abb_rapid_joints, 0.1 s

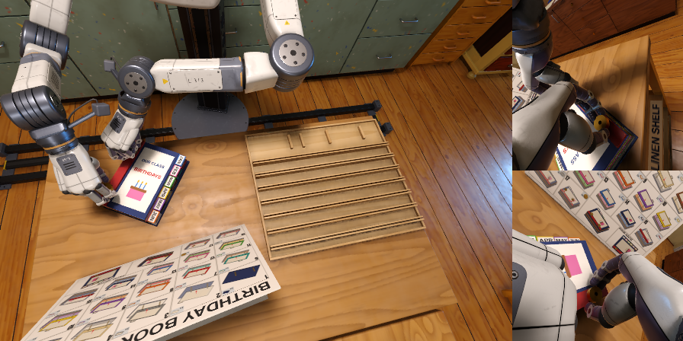R joints 47 18 -39 82 38 -74 6, 656 -82 68, 0 -1 -100, 86 51 -1, 28, tips 15 24 124, 24 66 125, 7 67 125, -10 41 56, -22 42 51. L joints 71 20 -86 98 45 -63 48, 540 -58 67, 0 0 -100, -81 59 0, 18, tips 16 -31 124, 23 -64 124, 6 -63 124, -10 -40 63, -21 -40 57. Torso joints 658. Base. Camera 815 268 656, -40 3 -92, -11 99 8
T_ROB_R: MoveAbsJ [47.1,17.8,-39.2,82.3,37.9,-73.9,5.5], vmax, fine, tool0;
T_ROB_R: g_MoveTo 27.6;
T_ROB_R: Set_thumb [14.6,23.9,123.9];
T_ROB_R: Set_index [23.8,65.9,125.3];
T_ROB_R: Set_middle [6.6,67.0,125.5];
T_ROB_R: Set_ring [-10.1,41.3,56.3];
T_ROB_R: Set_little [-22.0,42.1,50.8];
T_ROB_L: MoveAbsJ [70.6,20.2,-86.4,98.4,44.9,-62.9,47.9], vmax, fine, tool0;
T_ROB_L: g_MoveTo 18.2;
T_ROB_L: Set_thumb [15.5,-30.5,123.6];
T_ROB_L: Set_index [23.1,-64.4,124.5];
T_ROB_L: Set_middle [6.2,-63.1,124.0];
T_ROB_L: Set_ring [-10.1,-39.8,63.3];
T_ROB_L: Set_little [-21.3,-39.6,56.8];
Set_torso [657.6];
Set_base [0.0,0.0,0.0];

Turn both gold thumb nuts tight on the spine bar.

T_ROB_R: MoveAbsJ [50.8,18.7,-39.3,74.6,55.7,-72.6,-21.0], vmax, fine, tool0;
T_ROB_R: g_MoveTo 28.8;
T_ROB_R: Set_thumb [14.6,24.5,123.9];
T_ROB_R: Set_index [23.8,68.9,125.3];
T_ROB_R: Set_middle [6.6,69.0,125.5];
T_ROB_R: Set_ring [-10.0,41.3,57.3];
T_ROB_R: Set_little [-22.0,41.1,51.8];
T_ROB_L: MoveAbsJ [73.7,21.9,-88.6,95.0,59.2,-52.4,25.5], vmax, fine, tool0;
T_ROB_L: g_MoveTo 3.2;
T_ROB_L: Set_thumb [16.5,-46.7,118.7];
T_ROB_L: Set_index [22.1,-57.3,122.6];
T_ROB_L: Set_middle [6.1,-57.4,122.1];
T_ROB_L: Set_ring [-10.2,-39.9,60.9];
T_ROB_L: Set_little [-20.3,-40.6,54.8];
Set_torso [656.2];
Set_base [0.0,-0.1,0.0];
